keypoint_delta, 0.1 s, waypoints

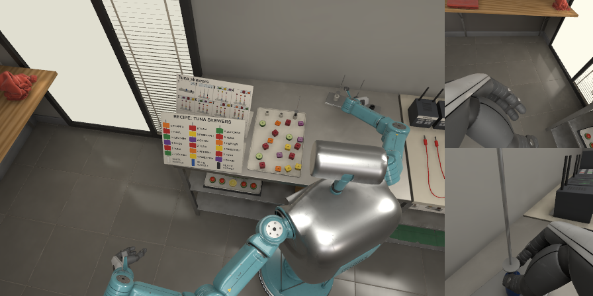R 672 1372 1138, -1 73 69, 100 1 1, 3, tips 17 34 124, 17 58 126, 6 45 62. L -366 1093 257, 41 67 62, 90 -42 -14, 36, tips 15 -21 125, 21 -72 126, 4 -72 125. Base. Camera 1433, -5 85 52, 100 6 0

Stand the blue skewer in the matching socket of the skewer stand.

R499502501505501499496500498t502511497i501489496m500500500 L499500500497502499505498499t500500500i500500500m501500500 B500500500
